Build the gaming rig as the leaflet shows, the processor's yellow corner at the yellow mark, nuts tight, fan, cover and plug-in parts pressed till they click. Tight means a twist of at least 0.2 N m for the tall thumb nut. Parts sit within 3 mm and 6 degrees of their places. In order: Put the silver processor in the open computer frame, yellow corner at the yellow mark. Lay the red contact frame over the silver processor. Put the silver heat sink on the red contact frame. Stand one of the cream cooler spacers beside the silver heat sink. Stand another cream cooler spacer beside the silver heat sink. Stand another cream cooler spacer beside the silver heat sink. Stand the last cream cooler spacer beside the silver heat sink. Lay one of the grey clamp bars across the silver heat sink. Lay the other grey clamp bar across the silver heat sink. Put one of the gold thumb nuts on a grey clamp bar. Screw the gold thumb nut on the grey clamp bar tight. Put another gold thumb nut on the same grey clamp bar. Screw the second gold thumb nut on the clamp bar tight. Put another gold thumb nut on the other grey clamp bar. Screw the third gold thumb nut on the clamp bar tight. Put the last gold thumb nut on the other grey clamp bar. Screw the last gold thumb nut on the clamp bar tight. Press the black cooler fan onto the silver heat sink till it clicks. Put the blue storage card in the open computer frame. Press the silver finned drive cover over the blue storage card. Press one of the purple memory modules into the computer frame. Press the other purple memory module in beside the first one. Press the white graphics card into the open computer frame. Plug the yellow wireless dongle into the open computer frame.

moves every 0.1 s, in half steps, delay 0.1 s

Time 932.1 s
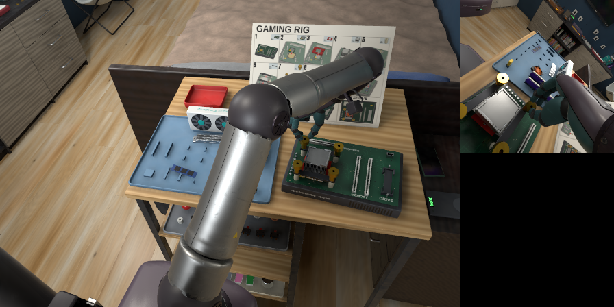C547 R536663414500600501400500507011t515534625i523560625m506560625r490541566l479540559e504592355

R500510496497624499500e444438447
R500508496497646499500m500501502e424428434
R500508496498654501500t501500499m500502502e411428428
R501508495500656500500e403434426
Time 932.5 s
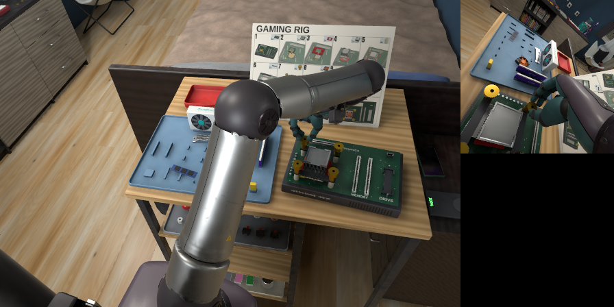C547 R536664414500600500418500557011t514533625i523560625m506558624r490541566l479540559e497584348

R500510493500652500500t501501499m501503503e402446431
R499510494498644501500m501504503
R498510492498634501500t502502500
R498510492498618501500m500504503
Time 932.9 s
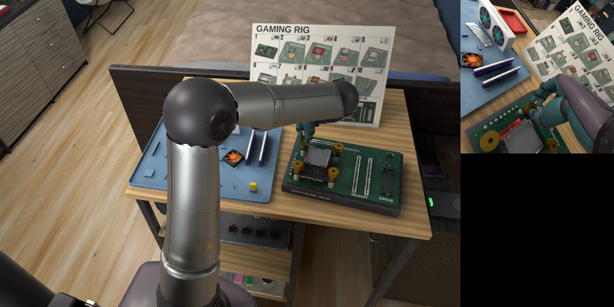C547 R536664414500600500491500600011t514533624i523560625m507558624r490541566l479540559e481574336

R499512494500606500500t501500500
R497514495500600500500t499499500m500503503e410508529
R498514497500598500500e389526560
R496514498498596501500m500504504e370548586
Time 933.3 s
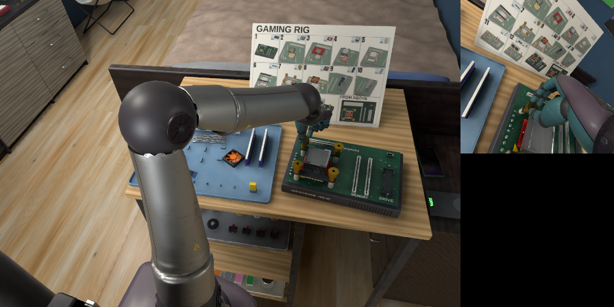C547 R536664414500600500553500585011t516534624i523560625m506559624r490541566l479540559e468572334

R495514496498598501500
R495512496498610501500
R495512496498626501500
R496512498498640501500m500505504
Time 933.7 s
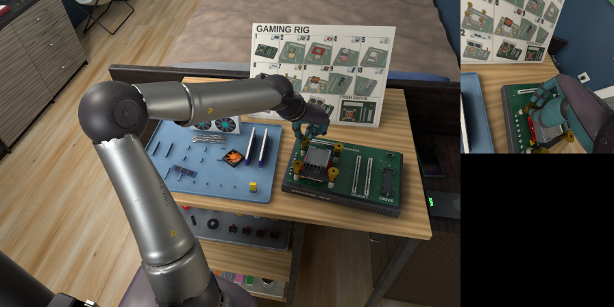C547 R536663414500600501590500544011t515533624i523560625m506559624r490541566l479540559e447581349

R496512500498648501500m500506504
R497512499498652501500
R497514499498654501500
R498514501501654502500
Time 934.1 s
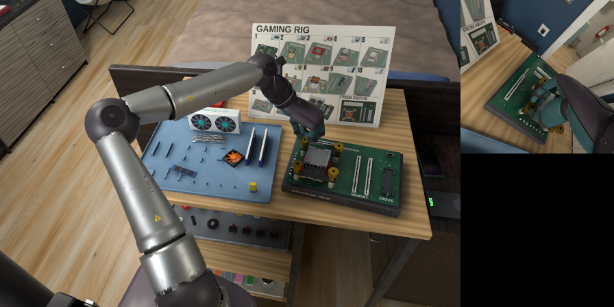C547 R536663414500600500593500464012t515533624i523560625m506560625r490541566l479540559e436607372

R498514501501652502500e627580577
R498514501501614502500m501505504e607556552
R498514501499566503500
hold
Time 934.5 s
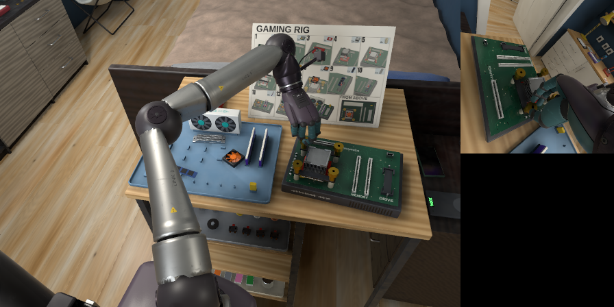C547 R536663414501600500535500407011t515533624i523560625m506560625r490541566l479540559e454621385

R498512501
hold
Rm500506504
R498510501
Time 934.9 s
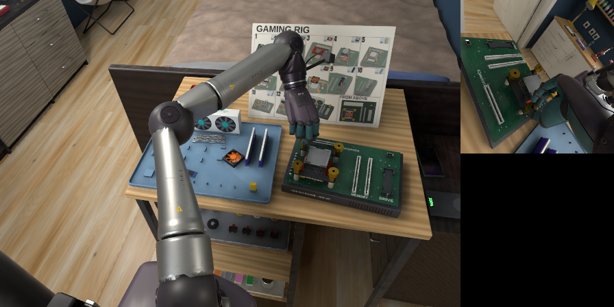C547 R536663414500600499525499403011t515533624i523560625m507559625r490541566l479540559e457622386

R498502501
R498496501502482499500
R498496501502438499500
R497498499503392498500
R498498497503362498500e373436430
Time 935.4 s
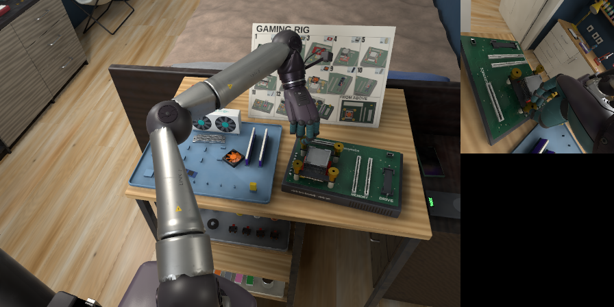C547 R536663414499600500535500406012t515533624i523560625m506561627r490541566l479540559e455620385

R498500497501350497500
R500500496500346496500m501504501
R500500496501348495500m501503500
R500500496502352496500
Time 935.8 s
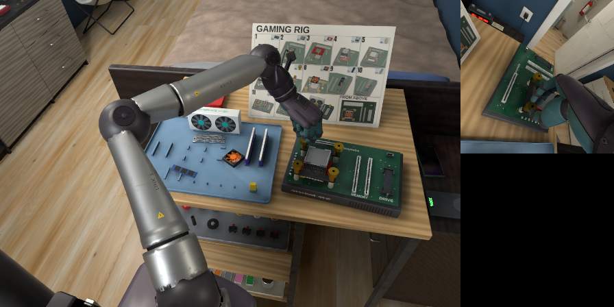C547 R536663414498600500592502462012t515533624i523560625m506561627r490541566l479540559e437607372

R500502496502360496500m500502500
R501500497503376498500
R501500497503390498500m500501500
R499498498503400498500
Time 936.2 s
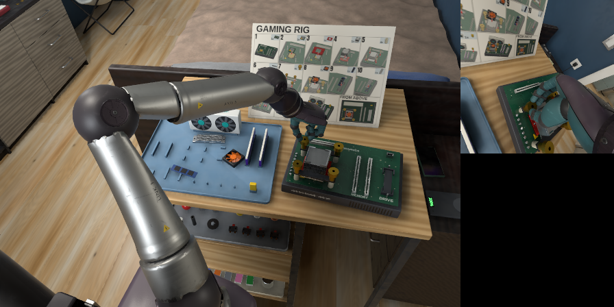C547 R536663413499600499591502542012t515533624i523560625m506561626r490541566l479540559e446582349

R499498498503404498500m500502501
R501496497502406499500e603472442
R501494497502408499500
R502496499502398499500
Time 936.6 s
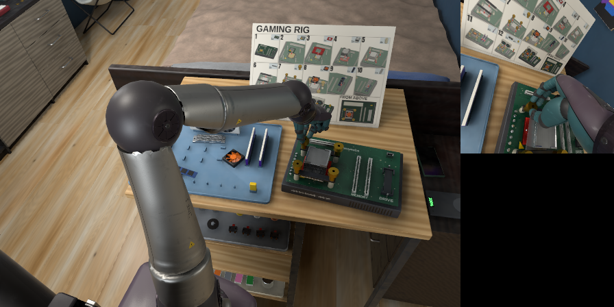C547 R536663413499600499554501584012t515533624i523560625m506560625r490541566l479540559e467572334

R502496499503386501500m500501500
R502498499503372501500m500498499
R503498501503360501500e591540564
R502500499501352502500
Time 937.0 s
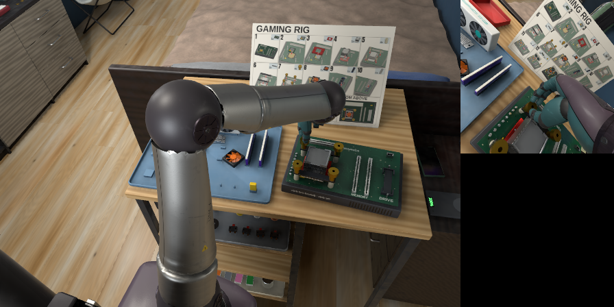C547 R536663413501600499495501600013t515533624i523560625m506562626r490541566l479540559e480573335

R502500499499348503500
R501502497499348503500
R501502497499348503500
R501506497499366503500e562578575
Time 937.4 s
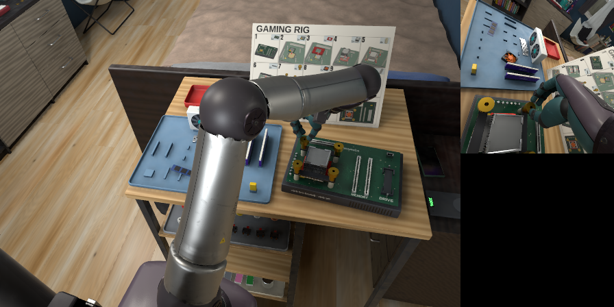C547 R536662414501600500421501561012t515533624i523560625m506560625r490541566l479540559e496582347

R501512497497410502500
R500518496497474502500
R497514495496550500500
R500512496497608499500
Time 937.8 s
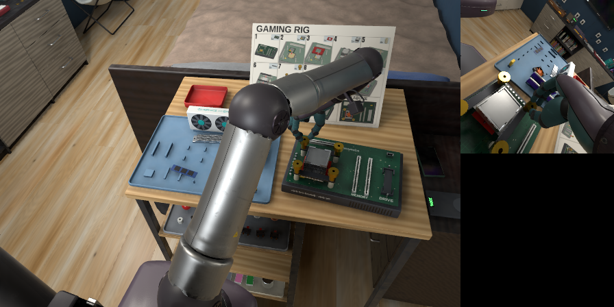C547 R536664414500600501400500507011t515533624i523560625m506560624r490541566l479540559e503592356

R500510496497642499500m500501502
R501510495498652501500e416428432
R501510495498656501500t501501501m500502503
R501510495498654501500
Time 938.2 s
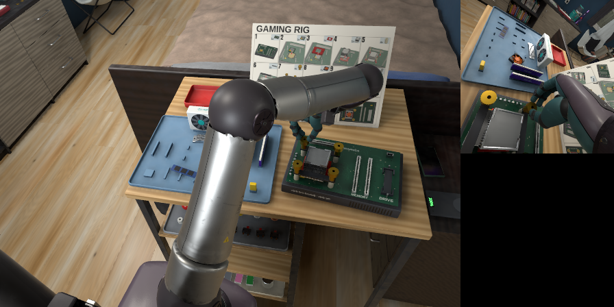C547 R536664414500600500426500568011t514533624i523560625m506558624r490541566l479540559e495582346

R500510493498648501500m500503503
R498512492500640500500m500504503
R498512492500624500500t502501500
R496512493500612500500m500504503
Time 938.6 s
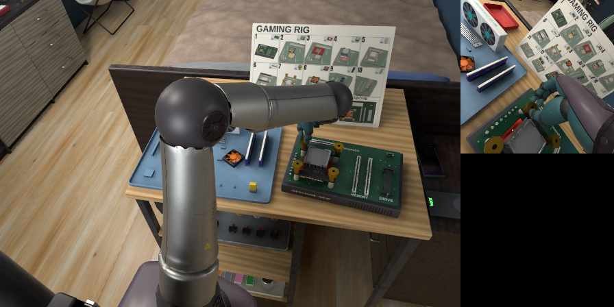C547 R536664414500600500503500600011t514534625i523560625m506558624r490541566l479540559e479573335

R497514495498590501500e425504515
R496512498498558501500t501500499
Rm501503503
hold
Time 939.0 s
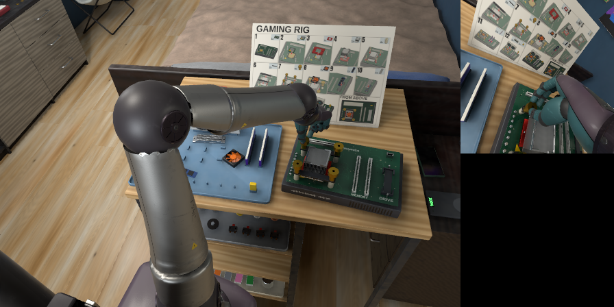C547 R536664414500600500555499584011t516534625i523560625m506560625r490541566l479540559e467572334

Rt499499500m501504503
hold
R502500499500500500500
Rm500505503
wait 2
